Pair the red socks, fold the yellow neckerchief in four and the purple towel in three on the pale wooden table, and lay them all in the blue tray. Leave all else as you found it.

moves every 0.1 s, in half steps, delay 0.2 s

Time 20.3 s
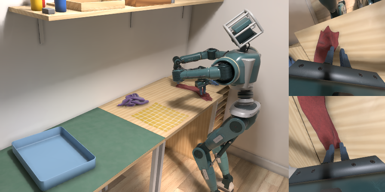C525 R589723819519597516444524420020e651656815 L632723764519597516411524462019e570666701

R502486513498558505500 L394478434495546507500
R503488516500560504500 L397480435495546507500
R506488517499560503500 L399480436497546508500
R505486515499560503500 L394480434497546508500
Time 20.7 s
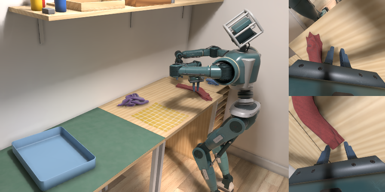C525 R590717821515599506417516447045e656652821 L613715752512599506402513488019e563654691

R503486514502558504500 L395480436497544508500
R502488517502558504500 L396478437497544508500e495472413
R503488516502558504500 L399480438499544507500e502472417
R503488514502556504500 L402482441500544509500
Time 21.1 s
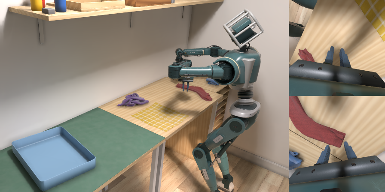C525 R591714825514599500402514489045e658651822 L590710738507600501403507522019e558648670

R502488513504548503500 L416484447499538507500
R502492513503540501500 L431486458500530504500
R502494508501530502500 L447490470500524504500
R501496506501520502500 L465494479500516504500
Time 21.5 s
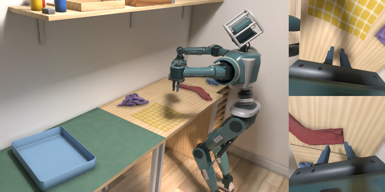C525 R591711828511599497405511529045e660651824 L570706726502600500413502550019e559644653

L484496490
R501498502500502500500
L500500500
R500500500
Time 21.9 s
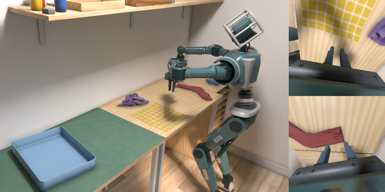C525 R591710829510599496409511541045e661650824 L563705722500600500419500558019e561643647

R500506500
R500536500
R501568502 L500500500500502500500
R501578502
R499572503
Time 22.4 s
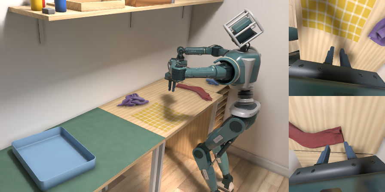C525 R591713829510599496409511541045e661652824 L563705722500600500419500558019e561643647

R498554501
R500540500
R500534500
R500530500
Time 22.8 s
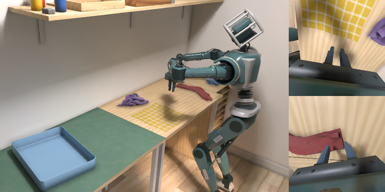C525 R591729830510599496409511540045e659659821 L563705722500600500419500559019e561643647

R500530500
R502528499
R505516497
R511506495500500500460
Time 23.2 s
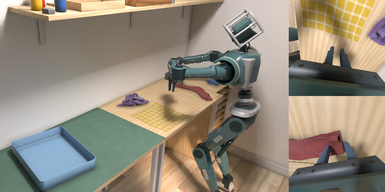C525 R591736830510599496409511540045e658662820 L563705722500600500419500559019e561643647

R517502494500500500460
R519502493500500500460
R516502492500500500490
R513502496499500498490
